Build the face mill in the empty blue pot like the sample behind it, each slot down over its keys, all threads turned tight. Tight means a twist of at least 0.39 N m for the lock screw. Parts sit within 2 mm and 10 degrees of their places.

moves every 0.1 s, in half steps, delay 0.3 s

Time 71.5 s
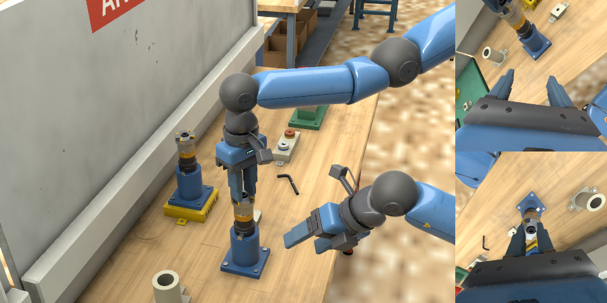C532 R499666469500600500438500422025e575604491 L526677442441574532581551531068e635658409

R502498499498384501500
R500500500500386500500
R500500500500386500500
R500498500500384500500
R501500502500384500500
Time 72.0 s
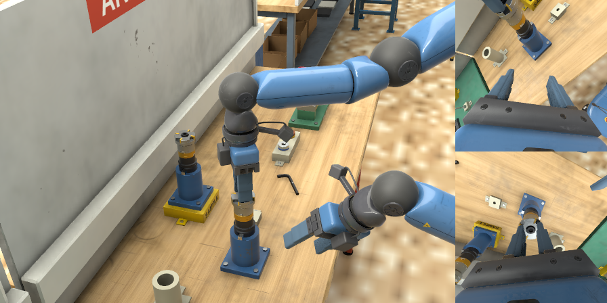C532 R499666469500600500541500409025e575605491 L526677442441574532581551531068e635658409

R500500500500384500500
R502500499500386500500
R502498499500386500500
R500500500500384500500
R500500500498384501500
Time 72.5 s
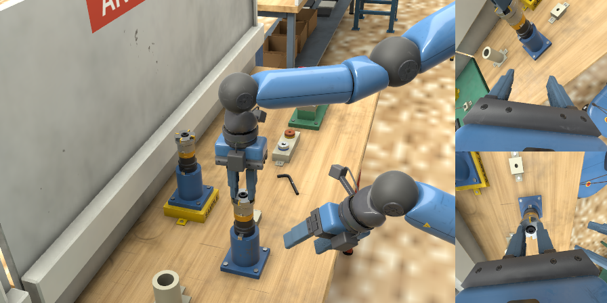C532 R499666469500600500600500505025e575604491 L526677442441574532581551531068e635658409

R500498500498384501500
R501500502500384500500
R500500500500410500500
R500500500500458500500
R500498500500490500500
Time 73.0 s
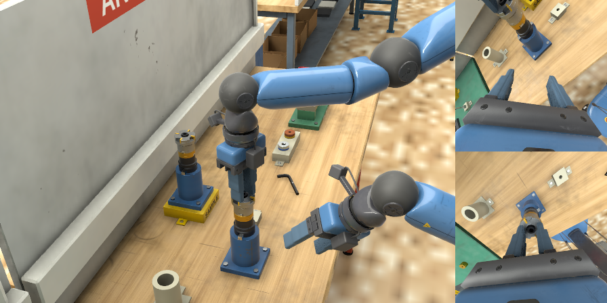C532 R499666469500600500551500586025e576605491 L526677442441574532581550531068e635658409

hold
hold
R500500500500500500475
hold
hold
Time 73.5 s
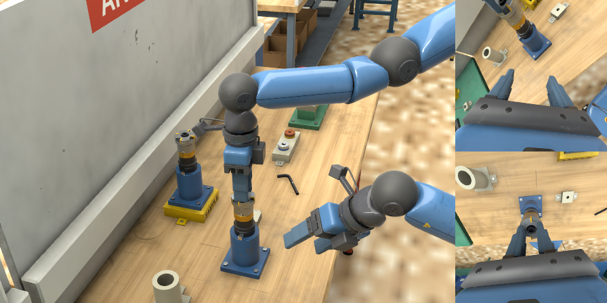C532 R499666469500600500524500597025e575604491 L526677442441574532581551531068e635658409

hold
hold
hold
hold
hold
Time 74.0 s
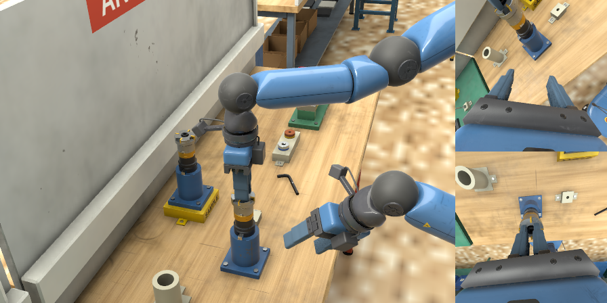C532 R499666469500600500523500597013e575604491 L526677442441574532581551531068e635658409

R502498499500546500500
R502498499500592500500
R502498499500608500500
R502498499500610500500
R502498499500610500500
R502498499500610500500
R502498499500610500500
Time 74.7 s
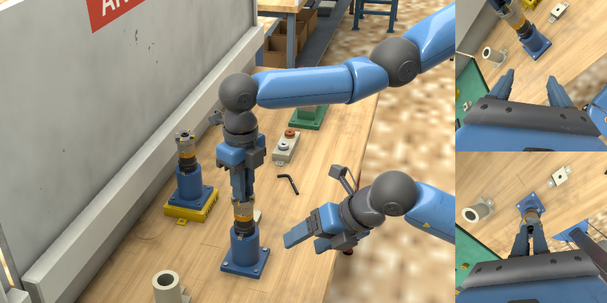C532 R499666469500600500589500546013e576605491 L526677442441574532581550531068e635658409

R502498499500610500500
R502498499500610500500
R502498499500610500500
R500498500500610500500
R500498500500610500500
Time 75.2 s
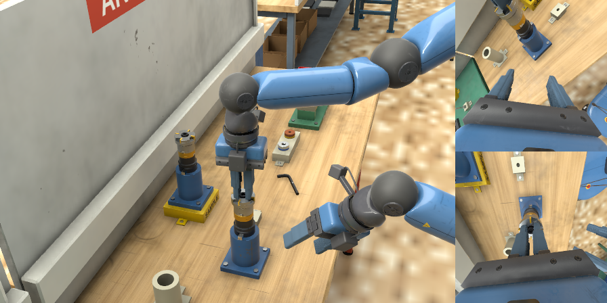C532 R499666469500600500585500448013e576605491 L526677442441574532581550531068e635658409

R500498500500610500500
R500498500500610500500
R500498500500610500500
R500498500500610500500
R500498500500610500500
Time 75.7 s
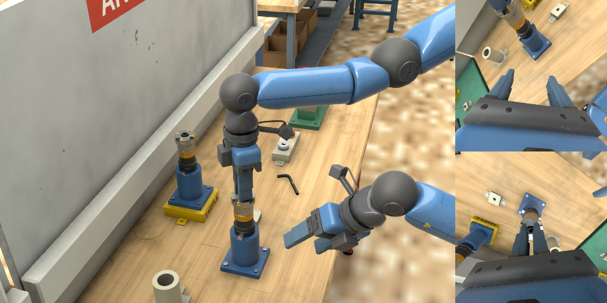C532 R499666469500600500510500400013e576605491 L526677442441574532581551531068e636658409

R500498500500610500500
R500498500500610500500
R500498500500610500500
R500498500500610500500
R500498500500610500500
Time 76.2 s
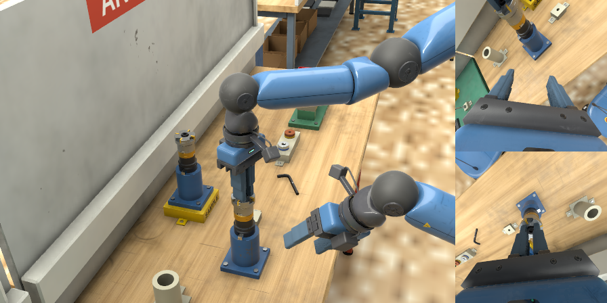C532 R499666469500600500420500440013e576605491 L526677442441574532581550531068e635658409

R500498500500610500500
R500498500500602500500
R501498502500564500500
R501498502500524500500
hold
